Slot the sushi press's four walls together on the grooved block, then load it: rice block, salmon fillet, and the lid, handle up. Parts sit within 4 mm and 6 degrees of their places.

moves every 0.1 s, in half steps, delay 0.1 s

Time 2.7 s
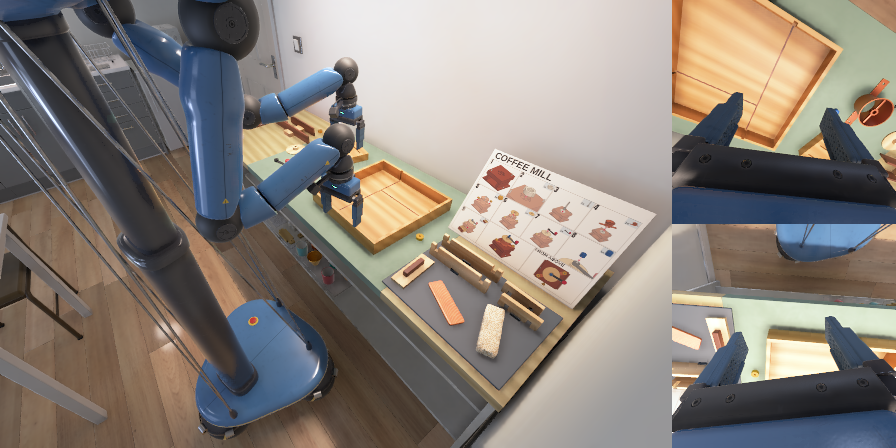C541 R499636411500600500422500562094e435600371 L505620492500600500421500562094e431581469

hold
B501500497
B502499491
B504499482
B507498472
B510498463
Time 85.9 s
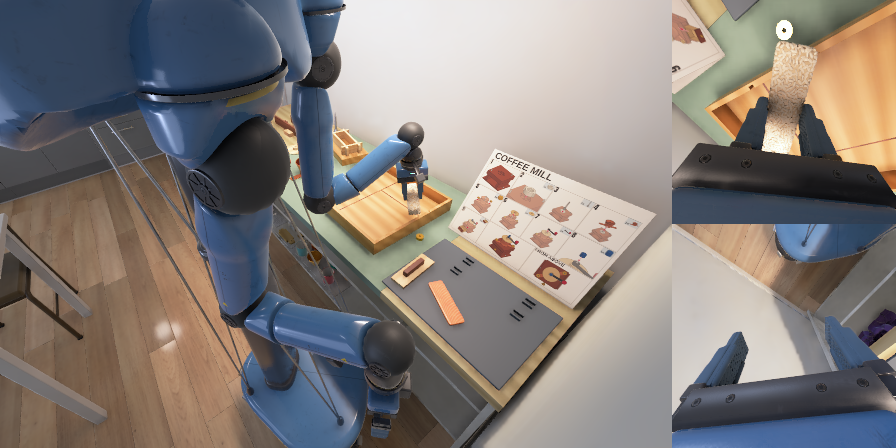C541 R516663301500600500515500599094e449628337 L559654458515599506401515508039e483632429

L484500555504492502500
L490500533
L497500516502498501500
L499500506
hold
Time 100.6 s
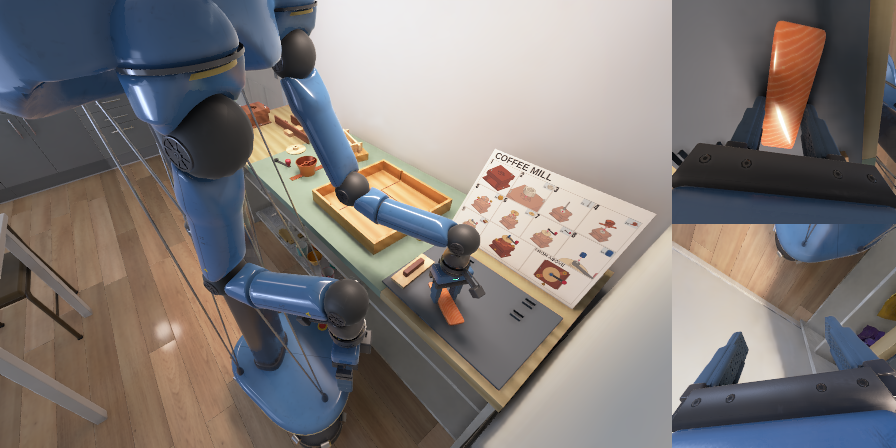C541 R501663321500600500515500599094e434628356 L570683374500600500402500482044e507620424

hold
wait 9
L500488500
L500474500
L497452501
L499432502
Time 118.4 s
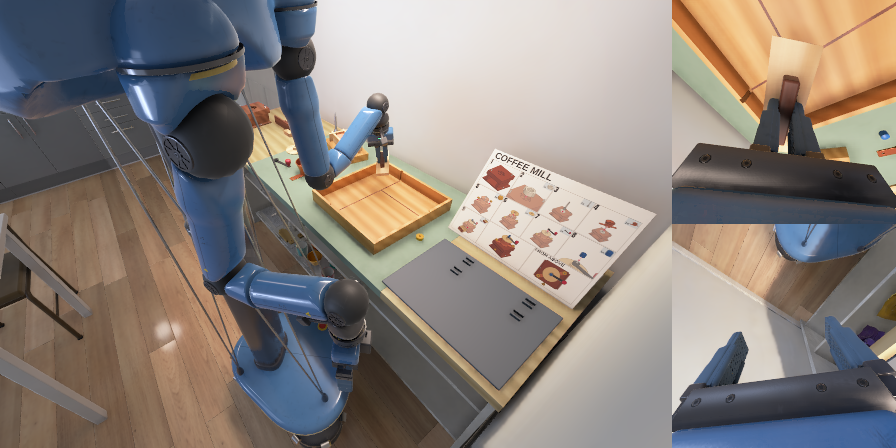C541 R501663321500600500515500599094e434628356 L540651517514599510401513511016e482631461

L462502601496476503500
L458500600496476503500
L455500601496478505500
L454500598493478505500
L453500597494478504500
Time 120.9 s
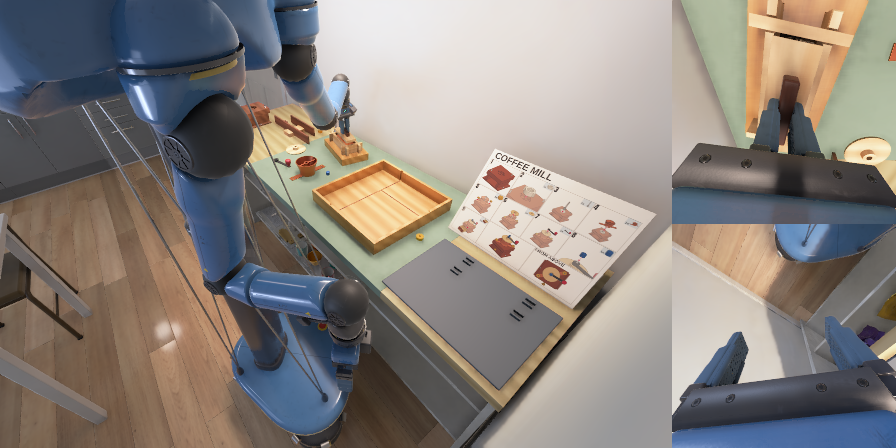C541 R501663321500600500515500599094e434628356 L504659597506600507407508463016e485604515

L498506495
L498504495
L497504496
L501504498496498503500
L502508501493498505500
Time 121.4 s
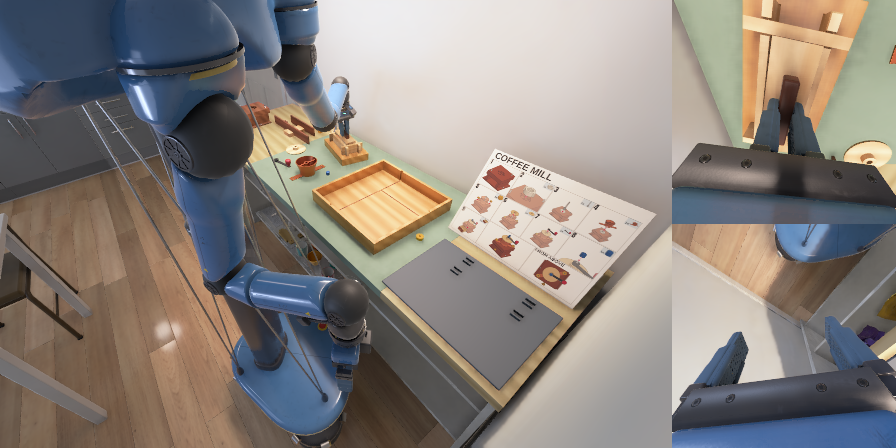C541 R501663321500600500515500599094e434628356 L504661596506600507407509463016e485605513

L501508503492500507500
L502508501493500505500
L502506501493500505500
hold
L500502500
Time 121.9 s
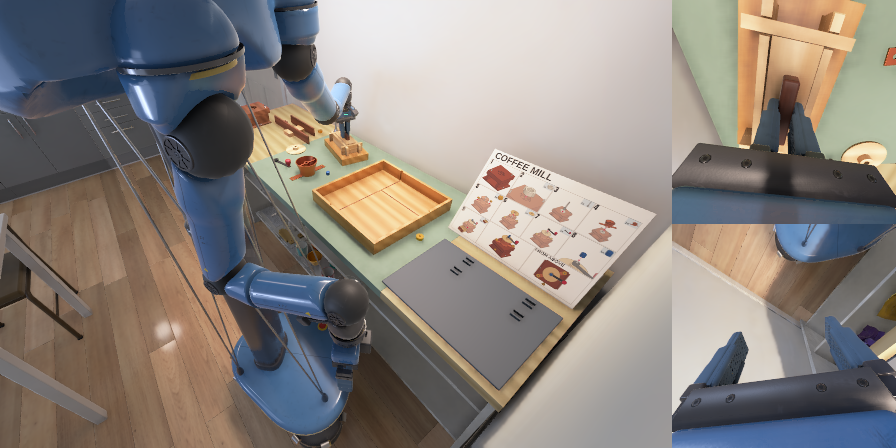C541 R501663321500600500515500599094e434628356 L504663597501600500407501462016e487600518

hold
hold
L500502500500500500529
hold
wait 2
L500500500
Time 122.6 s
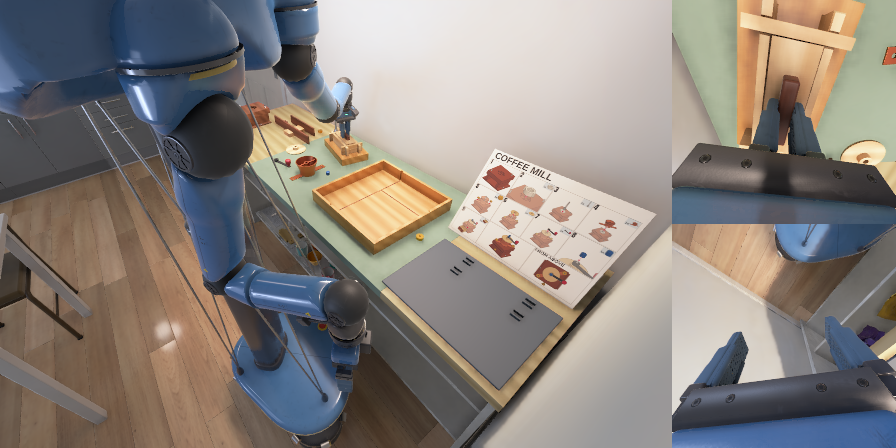C541 R501663321500600500515500599094e434628356 L504664597500600500407500462024e487599519

hold
hold
hold
L500494500
L500484500
L499468497
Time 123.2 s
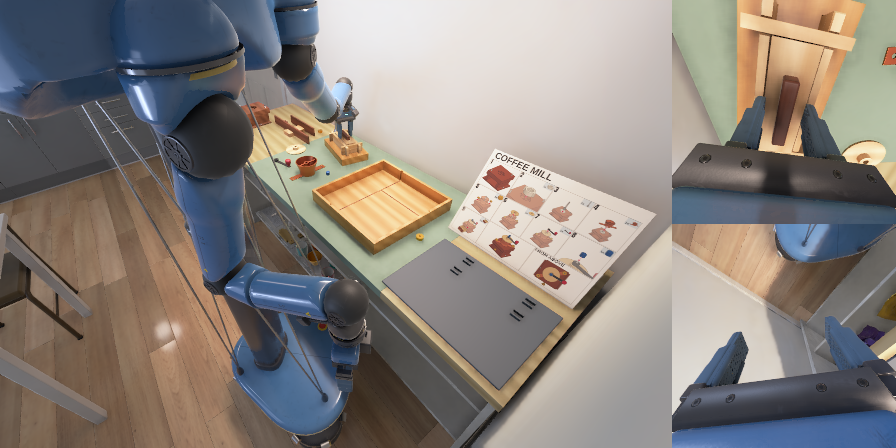C541 R501663321500600500515500599094e434628356 L504663597500600500407500462045e487600518

L498450495
L496440480
L492440458
L488452443
L485468435
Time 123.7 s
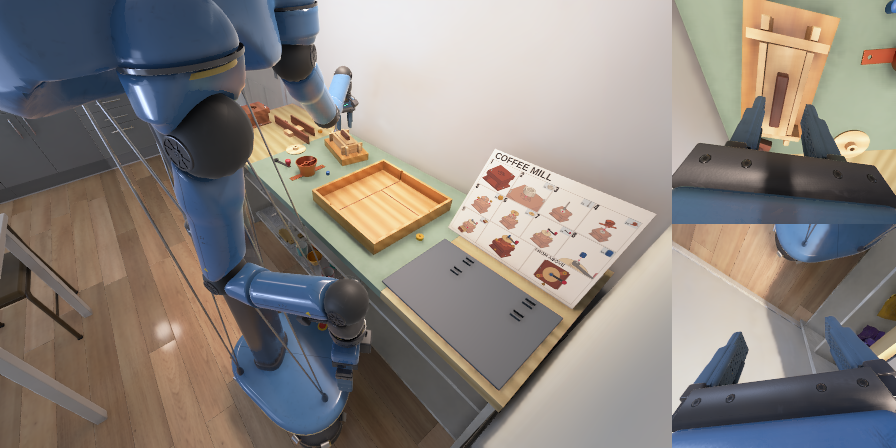C541 R501663321500600500515500599094e434628356 L503650592500600501407500462045e487604514

L487482445500500500500
L493492465505500498500
L495496482505500498500
hold
hold
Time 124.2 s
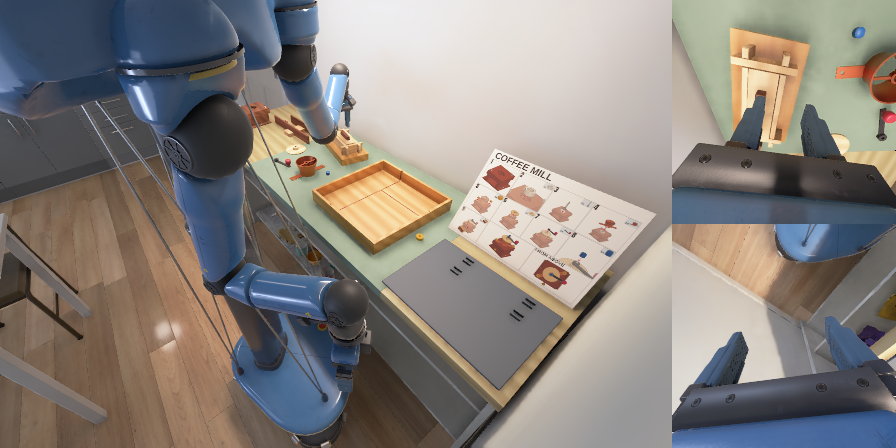C541 R501663321500600500515500599094e434628356 L501645580501600504407503462045e484613504

hold
hold
L501500498
hold
hold
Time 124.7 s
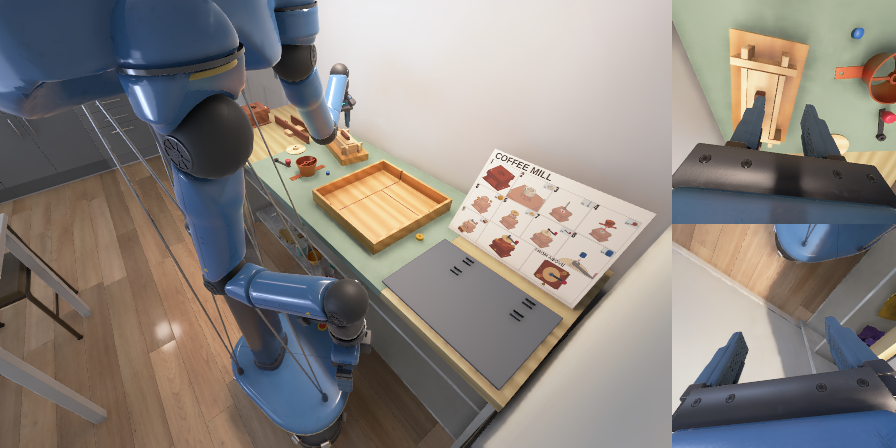C541 R501663321500600500515500599094e434628356 L501645580501600504407502462045e484613504

hold
hold
hold
hold
hold
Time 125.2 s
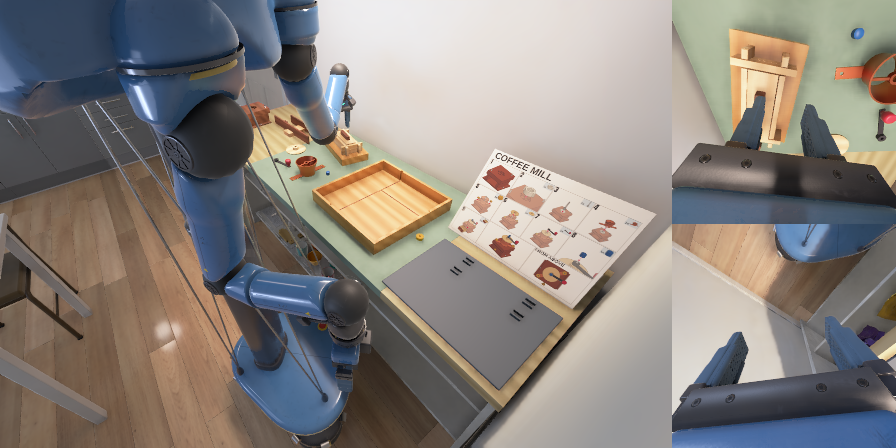C541 R501663321500600500515500599094e434628356 L501645580501600504407502462045e484613504

hold
hold
hold
hold
hold
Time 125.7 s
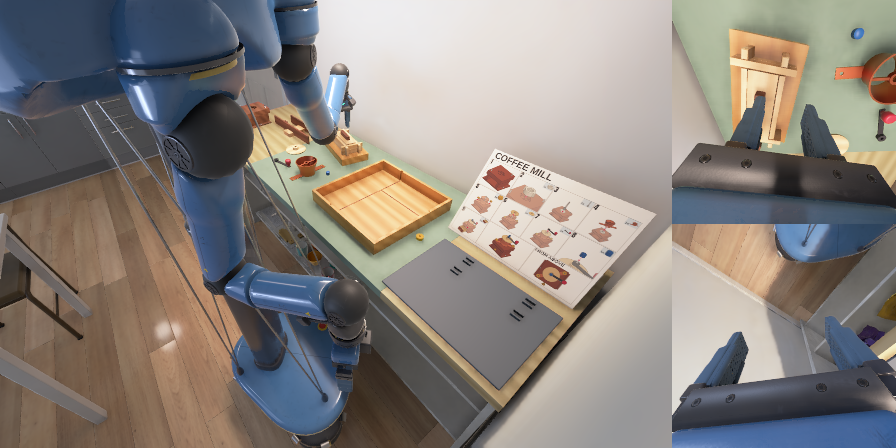C541 R501663321500600500515500599094e434628356 L501645580501600504407502462045e484613504

done
